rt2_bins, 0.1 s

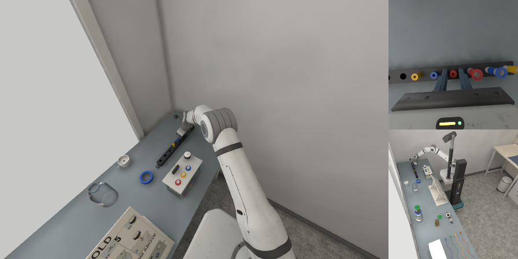R 461 602 47, 0 33 -94, 100 2 1, 27. Base. Head 33 46. Camera -9 193 755, 59 37 -72, 54 -84 0

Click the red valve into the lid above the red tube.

0 128 128 128 128 128 129 193 128 128 128 128 128
